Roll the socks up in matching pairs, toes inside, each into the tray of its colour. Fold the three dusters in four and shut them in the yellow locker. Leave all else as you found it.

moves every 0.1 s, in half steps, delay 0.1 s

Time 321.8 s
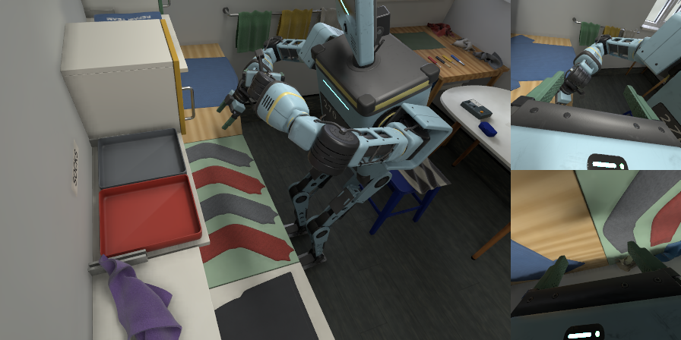C549 R483727518444581484527500404110e542678599 L522648494505532595600492497110e559625377

L478532532527456429500
L478540523525456428500
L479548514522456425500
L479554506522456425500
L479558500523454422500
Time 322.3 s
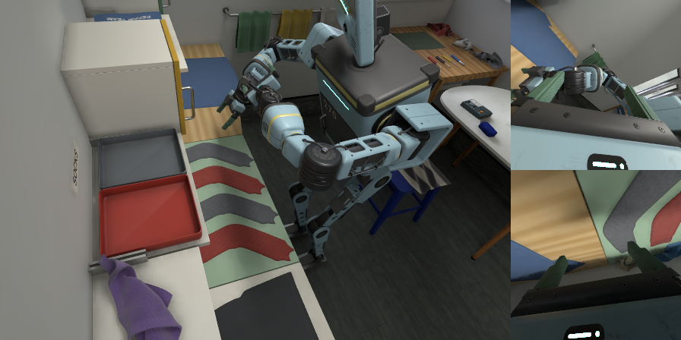C549 R483727518444581484527500404110e542678599 L516658502478513597566429524110e555642378

L481560491524454420500e502576501
L482560482525454422500e508572500
L486564475527454421500e513576500
L491566471527454423500e517576501
L499572467525454424500e521576502
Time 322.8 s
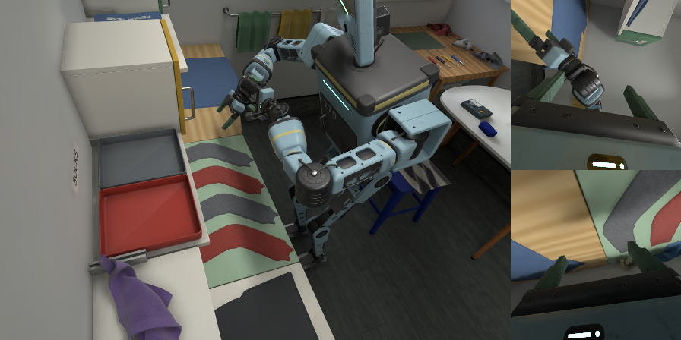C549 R483727518444581484527500404110e542678599 L511675499449519584488402515110e557662378

L509572466522454427500e524570503
L517574466519456430500
L523572466517460437500
L530572466515462439500
L536568466512462442500
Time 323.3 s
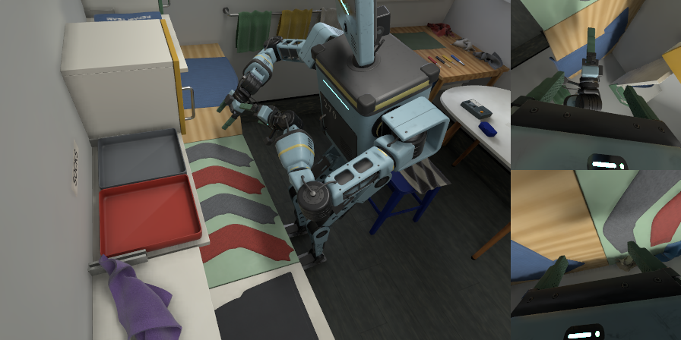C549 R483727518444581484527500404110e542678599 L515695490438543565430432477110e563681379

L539562470510464449500
L540556474509468453500
L541552475506470457500
L541544475503472462500
L539538478502476466500
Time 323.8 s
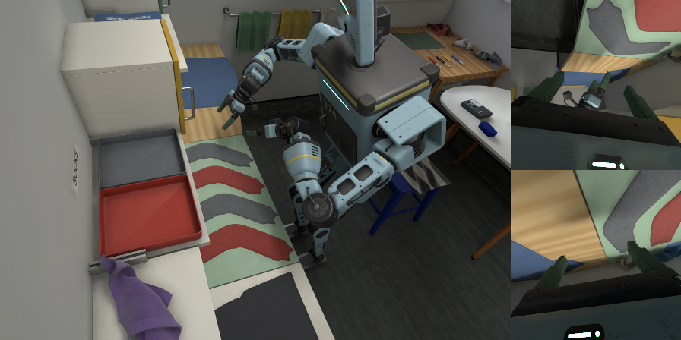C549 R483727518444581484527500404110e542678599 L524710482444564552419471449110e571694381

L536532481502480470500e521530506
L531526485501484477500e519526507
L528522488501486481500e516520506
L522516489500488485500
L517512493499492488500
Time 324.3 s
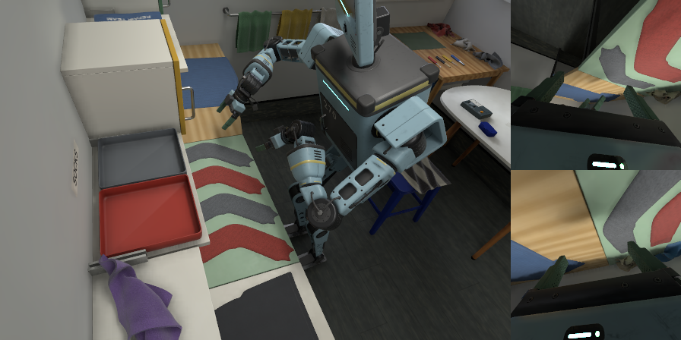C549 R483727518444581484527500404110e542678599 L535720477455578543427496432110e577701382

L507506496
L502502499499498498500
hold
hold
L500500500
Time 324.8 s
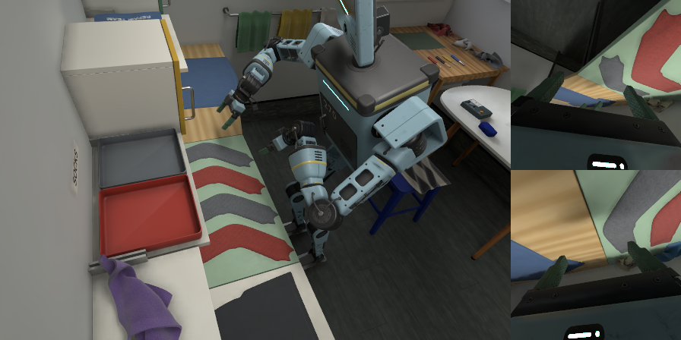C549 R483727518444581484527500404110e542678599 L538722476458581541430500428110e578702383

B502499507
B507496520
B514493536
B519490550
B523488561
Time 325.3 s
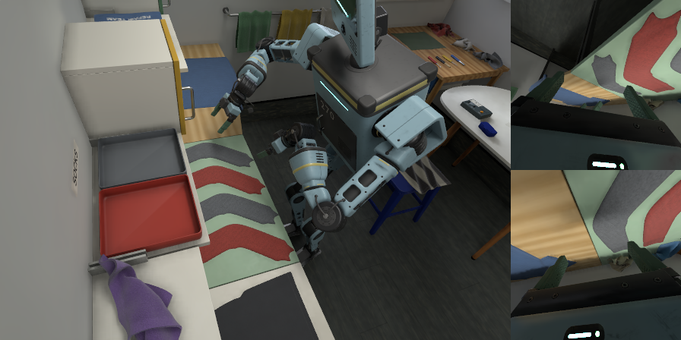C549 R476727508445581480534500406110e532678595 L534722470454581537436499423110e580702381

B525487567
B525487568
B524488565
B521490558
B517492546
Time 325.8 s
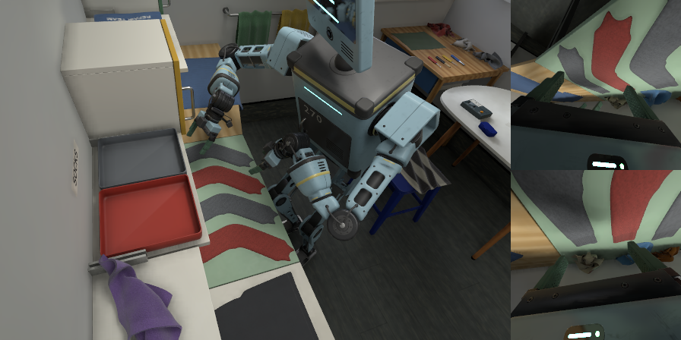C549 R458727472452581467557500418110e491678571 L524722450447581525457500410110e591702375

B512494531
B506497515
hold
hold
hold
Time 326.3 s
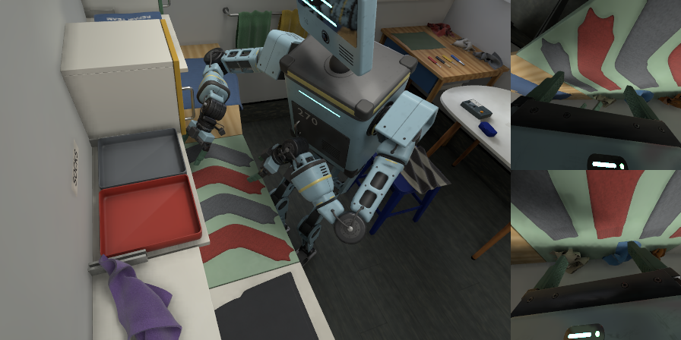C549 R455727460455581463563500422110e477678558 L522722442445581521464500407110e596702373

hold
hold
hold
hold
R488516472499500502483 L506522505498500492483
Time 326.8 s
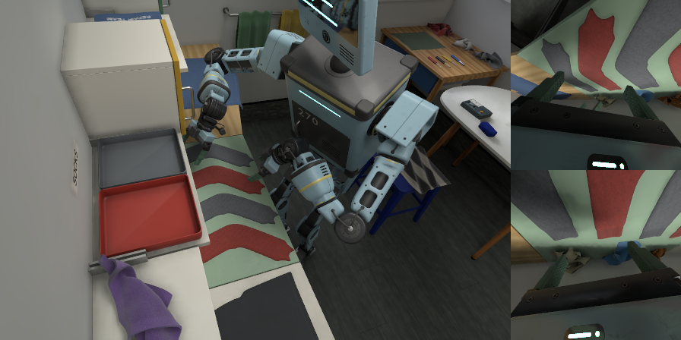C549 R455727460455581463563500422110e477678558 L522722443445581521464500407110e596702373

R473534445497502505465 L509544508494502485465
R469540436495502506500 L509550508493502483500
R470536442495502506463 L511546507493502483462
R475534451495502506500 L511546507493502483500
R479532456495502506474 L508544506493502483473
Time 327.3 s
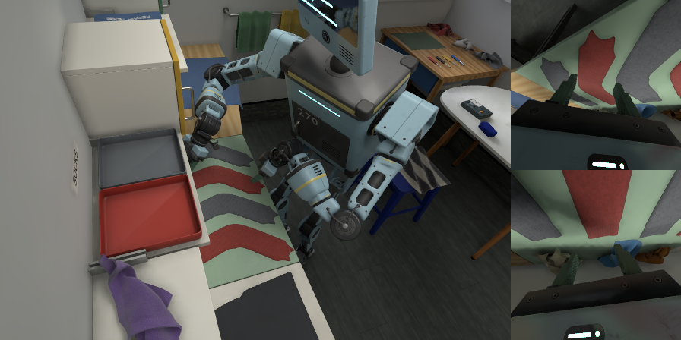C549 R449736446451578461562500421059e478690547 L524733445457588517463500407060e594704376

R479530464493502506500 L506542505495502483500
R479532471495502506500 L504540505495500483500
R482532476 L501538504
R486528479499500502500e500510479 L499536504
R487528485 L498534501
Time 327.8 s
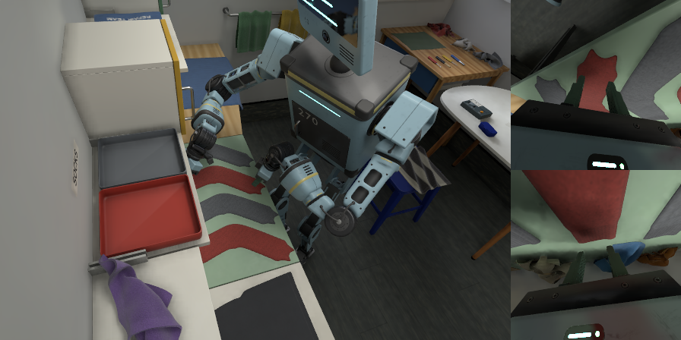C549 R443744437447575460561500421040e480698537 L525744446468594513462500407040e591706381

R489524491 L496530501
R493514496 L496518501
hold
hold
R502500499
hold
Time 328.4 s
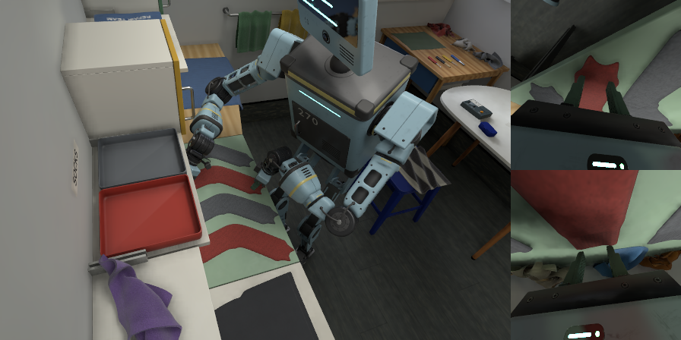C549 R441749436447574459561500421040e480700535 L525749446468594513462500407040e593708382

hold
L500502500
R500504500 L500504500
R500506500 L500506500
R500506500 L500506500
R498506501 L500506500
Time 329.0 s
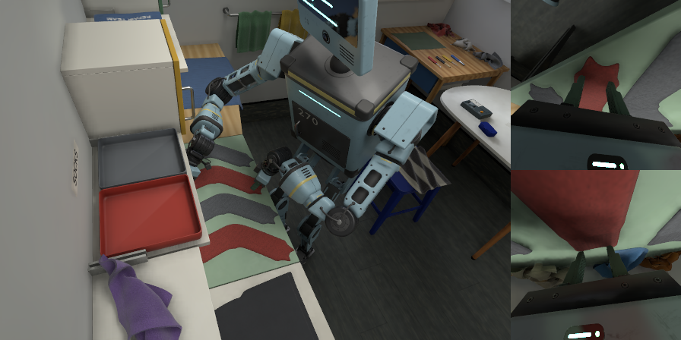C549 R442749436447574459561500421040e481700535 L525750446468594513462500407040e593708382

R500506500 L500508500
R500506500 L500508500
R500506500 L500506500
R500506500 L500506500
R500506500 L500506500
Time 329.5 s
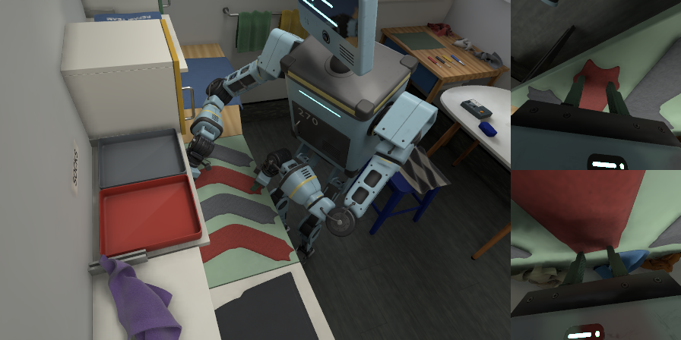C549 R441751436447574459561500421040e481701534 L525752446468594513462500407040e593708382

R500506500 L500506500
R500506500 L500508500
R500506500
R500506500
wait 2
R500508500499500498490 L500506500499502498490
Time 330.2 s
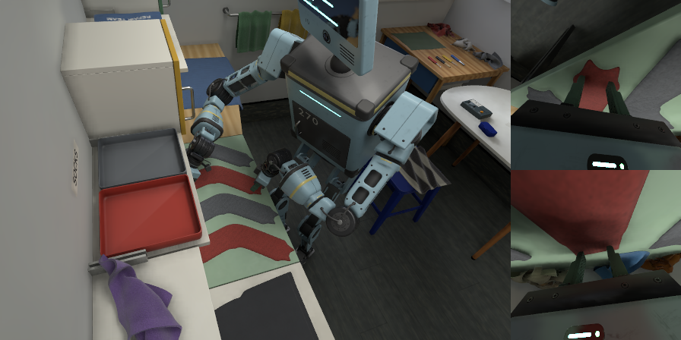C549 R441752436446574459561500421040e481701534 L525752446467594513462500407040e593709382

R500506500501500498490 L500506500499502498490
R501506502502500499490
R500506500500500500503 L502506499501500498503
R500506500499500498494 L502506499500500500493
R500508500501500498490 L499506498500498500490
